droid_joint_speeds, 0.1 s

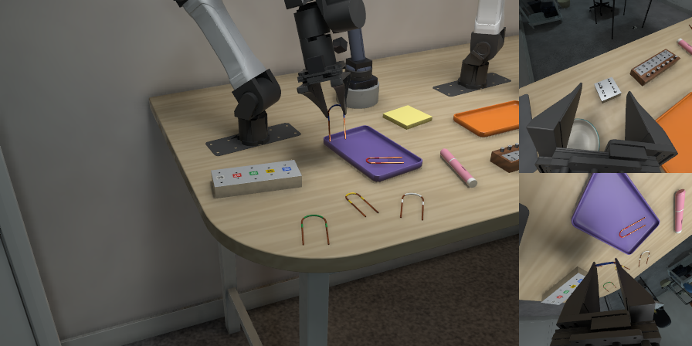R joints 31 -36 135 62 98 70, 206 -190 100, 35 5 -94, 60 76 26, 32. L joints -32 -4 154 -6 37 119, 382 312 82, 72 -50 -48, -64 -74 -20, 75. Camera 1068 -732 571, -79 34 -51, 42 91 -4

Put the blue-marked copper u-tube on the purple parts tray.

[1.80, 0.57, -0.01, -0.15, 1.20, 0.44, 0.61, 0.00, 0.00, 0.00, 0.00, 0.00, 0.00, 0.00]
